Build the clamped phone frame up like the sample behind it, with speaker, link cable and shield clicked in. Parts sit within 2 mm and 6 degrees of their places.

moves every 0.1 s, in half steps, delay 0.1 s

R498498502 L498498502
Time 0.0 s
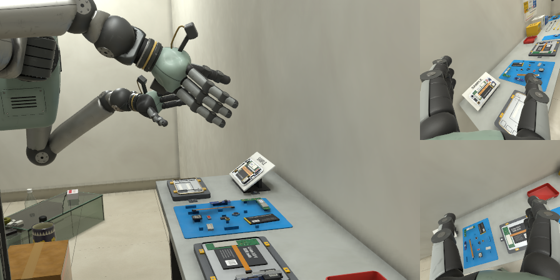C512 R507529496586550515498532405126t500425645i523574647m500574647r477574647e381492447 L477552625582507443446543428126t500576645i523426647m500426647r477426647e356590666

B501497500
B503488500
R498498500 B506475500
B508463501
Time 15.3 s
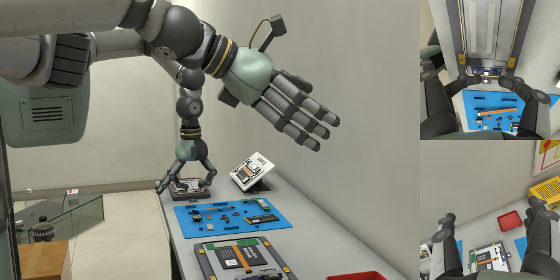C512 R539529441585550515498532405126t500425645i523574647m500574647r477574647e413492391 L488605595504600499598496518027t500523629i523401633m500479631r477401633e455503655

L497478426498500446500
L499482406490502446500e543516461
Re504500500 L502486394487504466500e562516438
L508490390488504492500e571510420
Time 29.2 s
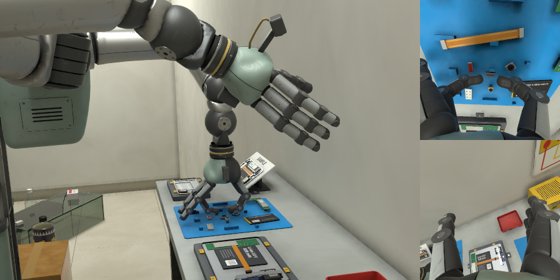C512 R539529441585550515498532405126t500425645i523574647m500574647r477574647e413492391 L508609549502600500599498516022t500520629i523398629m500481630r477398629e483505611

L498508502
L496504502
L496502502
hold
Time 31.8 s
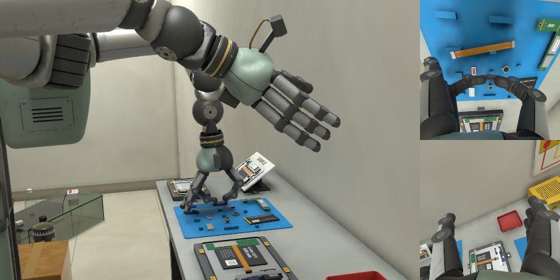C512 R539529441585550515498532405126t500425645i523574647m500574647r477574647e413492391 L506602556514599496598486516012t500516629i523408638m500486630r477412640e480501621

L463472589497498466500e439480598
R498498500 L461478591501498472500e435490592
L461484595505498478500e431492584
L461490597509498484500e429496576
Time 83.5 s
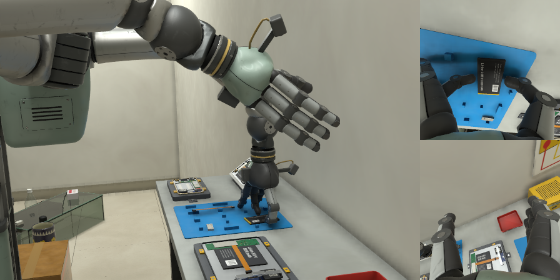C512 R539529441585550515498532405126t500425645i523574647m500574647r477574647e413492391 L532611546501600500530500405048t500533629i523399631m500468631r477402633e486504594

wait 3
Lt500499500i500498498m500501500r500494495
Lt500496500m500504500r500495495
Lr500496496
Li500498498m500505500
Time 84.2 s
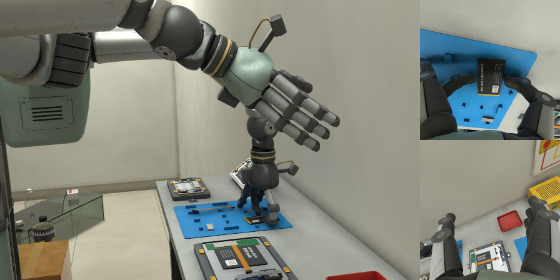C512 R539529441585550515498532405126t500425645i523574647m500574647r477574647e413492391 L532611546501600500530500405046t500533629i523399631m500470631r477400631e487504594

Lt500495500m500505500
Lt500494500m500505500
Lt500499500m500501500
Lt500498499i500499499m500505498r500497497
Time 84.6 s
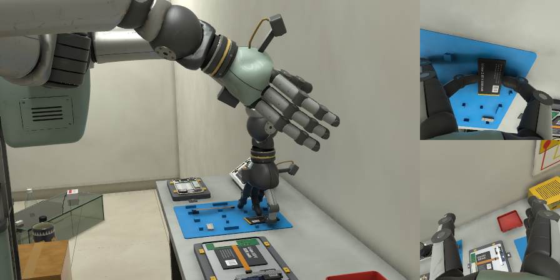C512 R539529441585550515498532405126t500425645i523574647m500574647r477574647e413492391 L533611546501600500530500405038t500529630i523400631m500473632r477402633e486504594

Li500502502r500500499
Lt500497499i500504503m500506498r500502501
Li500504503m500505499r500502501
Li500503503r500502501
L498500500500500498500i500505504
hold
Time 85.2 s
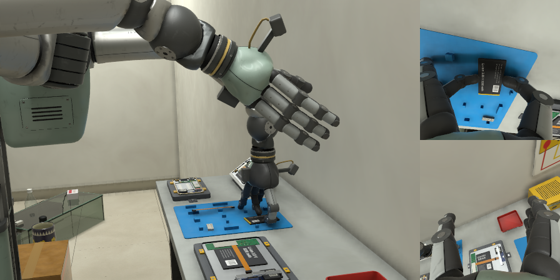C512 R539529441585550515498532405126t500425645i523574647m500574647r477574647e413492391 L532611546501600501530501405037t500529630i523403634m500475631r477405636e487504594

Lt500496498i500502502
L498498498
L498488498498500500500
L494478506500494500500
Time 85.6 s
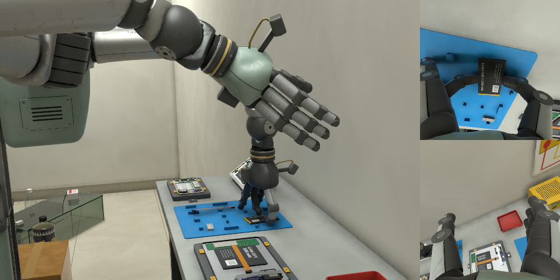C512 R539529441585550515498532405126t500425645i523574647m500574647r477574647e413492391 L532611546501600501530501405037t500529629i523405636m500474631r477407637e487504593

L473472537500478500500
L450472564498462500500
L435476584498452500500
L429480592500446500500
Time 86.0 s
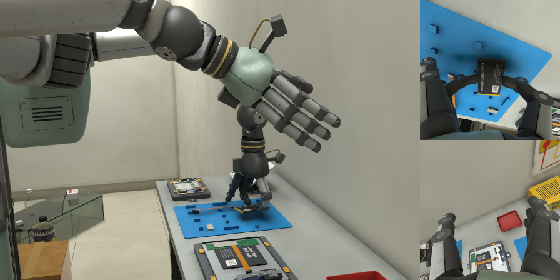C512 R539529441585550515498532405126t500425645i523574647m500574647r477574647e413492391 L525605555501600501548500413037t500529629i523406637m500474631r477410639e485500605

L427484594500444500500
L427488592500444500500t500497499i500501501r500496497
L427492592500442502500
L427494594500442502500e439498592
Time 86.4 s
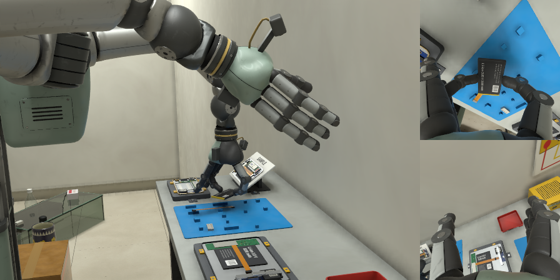C512 R539529441585550515498532405126t500425645i523574647m500574647r477574647e413492391 L510603576501600500580499441037t500529629i523406637m500474631r477410640e476500630

L427494594500444502500
L425496593502442502500
L425500593502442502500
L427504592500444500500
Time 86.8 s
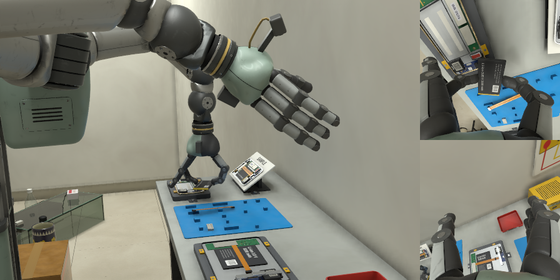C512 R539528441585550515498532405126t500425645i523574647m500574647r477574647e413492391 L494602596500600500598500481037t500529629i523407637m500474631r477410639e460500650

L437506578500452500500
L448508562500460500500
L464512543500474502500
L481514523502486502500e482500511
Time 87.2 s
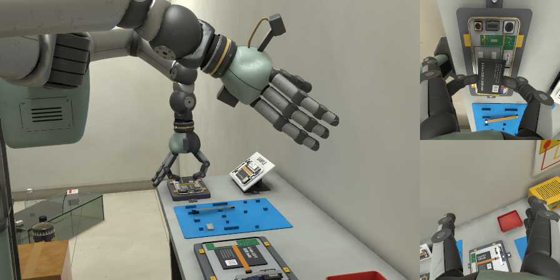C512 R539528442585550515498532405126t500425645i523574647m500574647r477574647e413492391 L482603611501600500599499512037t500529629i523407637m500474631r477410639e441502664

L494508508
hold
hold
hold
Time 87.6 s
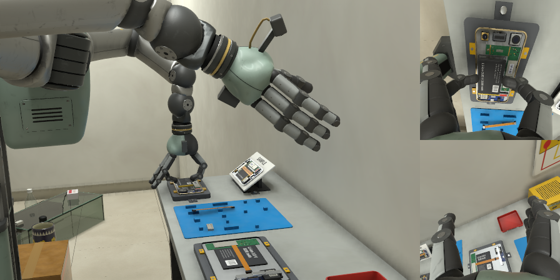C512 R540529441585550515498532405126t500425645i523574647m500574647r477574647e413492391 L480606614500600500598500519037t500529629i523407637m500474631r477410639e439503666

L498500502
L498504502498500500500
L500508500498500502500
L500510500
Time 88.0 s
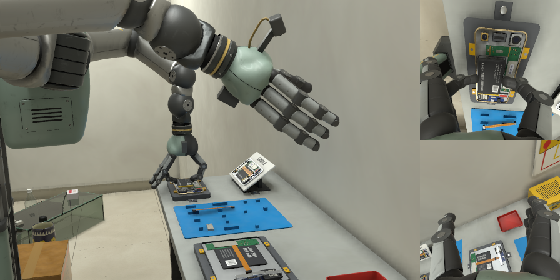C512 R539529441585550515498532405126t500425645i523574647m500574647r477574647e413492391 L480606614500600500598500518037t500529629i523407637m500474631r477410639e439503666

L498508500
hold
hold
hold
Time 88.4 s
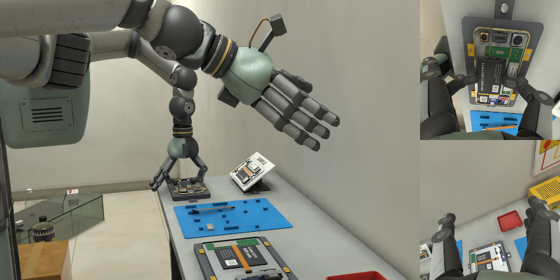C512 R539529441585550515498532405126t500425645i523574647m500574647r477574647e413492391 L480608614499600500598501518037t500529629i523407637m500474631r477410639e439504665

hold
Lt500498499m500504498r500497498
Lt500499500m500501500r500499499
Lt500501500m500499500r500499500
L498500500
Lt500502500m500498500r500501501
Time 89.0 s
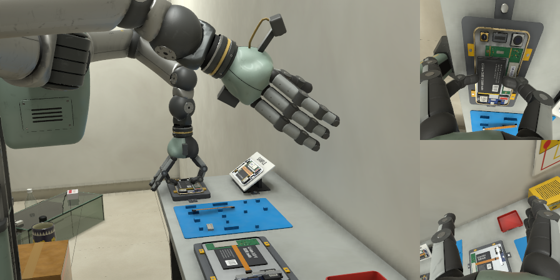C512 R539529441585550515498532405126t500425645i523574647m500574647r477574647e413492391 L480608614499600500598501518037t500529629i523407637m500474631r477409639e439504665

Lt500504500i500495496m500495500r500495496
Lt500504500
Lt500504500i500496497r500495496
hold
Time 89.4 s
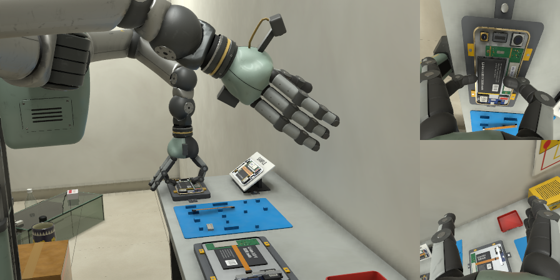C512 R539529441585550515498532405126t500425645i523574647m500574647r477574647e413492391 L480608614499600500598501518044t500532629i523405636m500470632r477406637e440504665

Lt500501500
hold
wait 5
L498490500t500497500i500495495m500502499r500493494
L500480496500504496500t500494500m500505499
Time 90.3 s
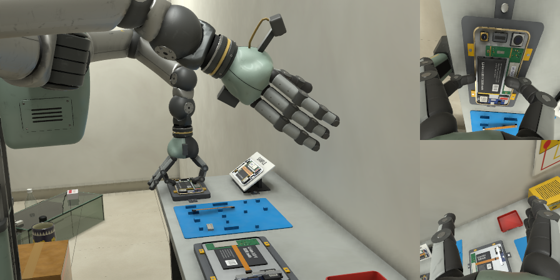C512 R539529441585550515498532405126t500425645i523574647m500574647r477574647e413492391 L480608614499600500598501518047t500533629i523403634m500469632r477404635e440504665

L501474480505516482500t500491500m500508499
L501476460509528468500t500489500m500510500
L502480444511538462500t500494500m500505500
L504484436511548460500t500494497i500497497m500510495r500502502
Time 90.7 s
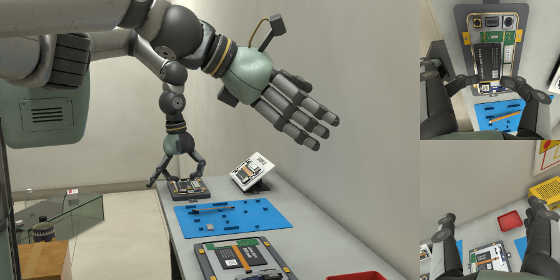C512 R539529442585550515498532405126t500425645i523574647m500574647r477574647e413492391 L481603608515599503599485503029t500524629i523402633m500478631r477398629e439502665

L507488426511554464500t500503500i500495496m500501500r500499500
L509492422513558470500t500501500m500503501e563508462
L511492418513560482500t500498501m500501502
L511494414510562494500t500495500
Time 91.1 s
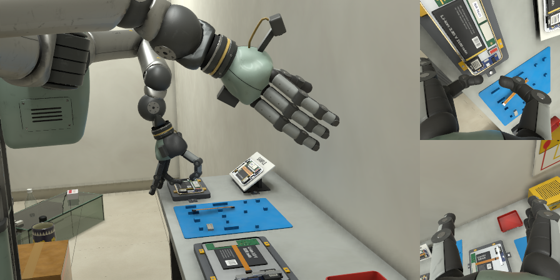C512 R539528441585550515498532405126t500425645i523574647m500574647r477574647e413492391 L484600593538593502587465467025t500524629i523400632m500481630r477397629e449504659

L513498414510564508500t500494500
L515500418509562520500t500490495i500501500m500515492r500501501
L517502425505558528500t500499500i500499499m500501500r500499499
L514504432503552534500t500499499m500503499r500499499e546488444
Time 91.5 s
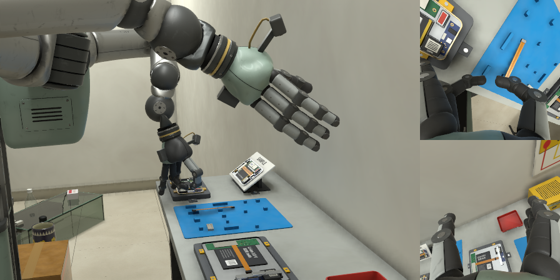C512 R539529441585550515498532405126t500425645i523574647m500574647r477574647e413492391 L487600572529595492561475424009t500516627i523400632m500490627r477399630e463503648

L512508444501544536500t500502502i500496496m500493504
L507510458499534530500
L503514472499524522500r500498498
L500516486500512512500i500496496
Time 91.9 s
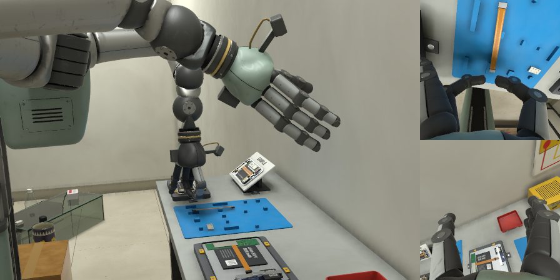C512 R540529441585550515498532405126t500425645i523574647m500574647r477574647e413492391 L489603561502599488539488409015t500517629i523400632m500485630r477399631e472502637

Li500496496
L498502502500502500500
L498500502
L498500500500500500500
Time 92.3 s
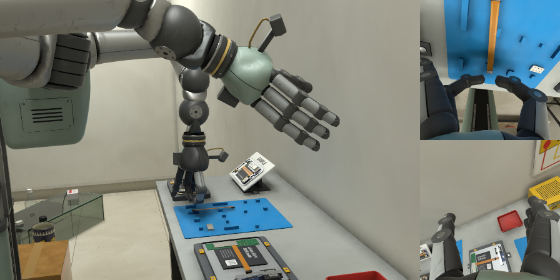C512 R539529441585550515498532405126t500425645i523574647m500574647r477574647e413492391 L490605560498599488536490407016t500518629i523400632m500484631r477399631e474504634

L498500500
L498504502
L498508502
L496510502
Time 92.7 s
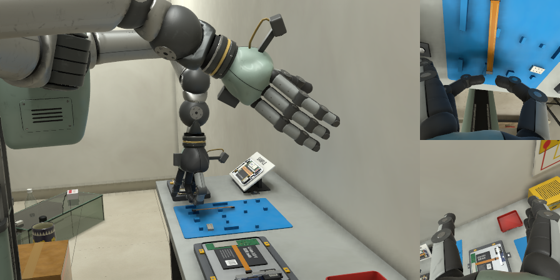C512 R539529441585550515498532405126t500425645i523574647m500574647r477574647e413492391 L490606559498599488536490407016t500518629i523400632m500484631r477399631e474504633

L496510500
L498510500
L498510502
L498510502
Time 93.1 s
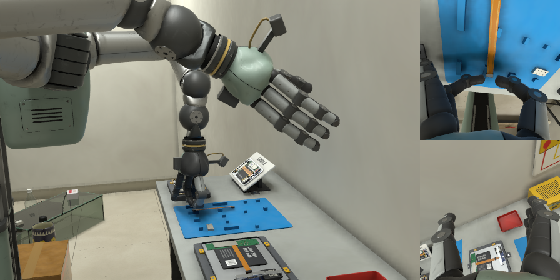C512 R539529441585550515498532405126t500425645i523574647m500574647r477574647e413492391 L490608559498599488536490407016t500518629i523400632m500484631r477399631e474506633

L498508500
L498504500
hold
Li500495495
Li500494495
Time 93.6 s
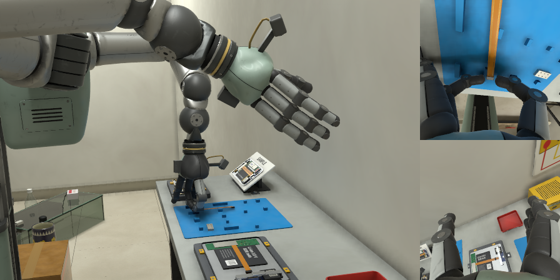C512 R539529441585550515498532405126t500425645i523574647m500574647r477574647e413492391 L490610559498599489536490407017t500518629i523400632m500484631r477399631e474507633

Li500494494
Lt500496500i500498498m500504500r500498498
Lt500495500m500505500
Lt500495500m500505500
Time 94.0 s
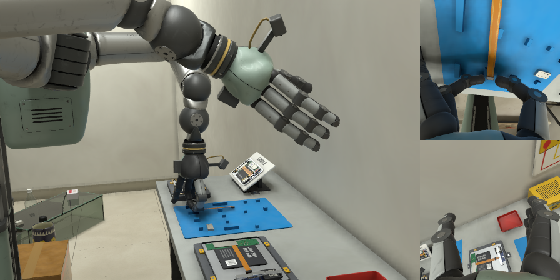C512 R539529441585550515498532405126t500425645i523574647m500574647r477574647e413492391 L490610559498599489536490407015t500517629i523396628m500484631r477399631e474507633

Lt500496500m500505500r500498498
Lt500496500m500505500
Lt500500499i500501501m500502499
Lt500499497i500505504m500504497r500500499
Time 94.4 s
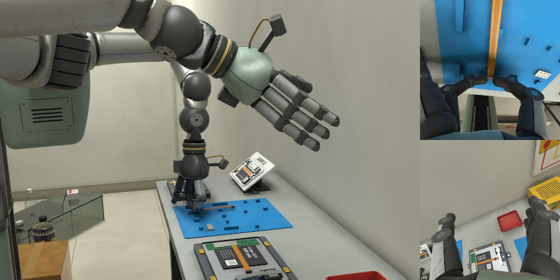C512 R539529441585550515498532405126t500425645i523574647m500574647r477574647e413492391 L490609559498599488536490407007t500513630i523397629m500489631r477400631e474507633

Li500506505r500503502
Lt500497498i500506505m500505498r500503503
Li500506505r500502501
Li500506505r500501500
